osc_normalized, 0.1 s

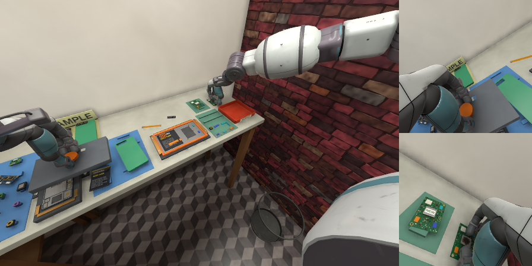R 786 -478 2, 0 -1 -100, 99 -10 0, 14, tips 24 35 134, 26 82 136, 8 56 79. L 629 143 118, 2 -3 -100, -100 0 -2, 28, tips 21 -35 154, 34 -83 155, 9 -83 154. Base. Camera 248 -43 427, 60 -38 -70, -53 -85 0

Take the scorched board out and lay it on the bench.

[0.007, 0.043, 0.026, 0.000, 0.000, 0.014, 0.76, 0.000, 0.000, 0.000, 0.000, 0.000, 0.000, 0.000, -0.003, 0.019, 0.000, 0.000, 0.000, 0.000, 0.000, 0.000, 0.80, 0.000, 0.000, 0.000, 0.000, 0.000, 0.000, 0.000, 0.000, 0.000, 0.000, 0.000, 0.000]
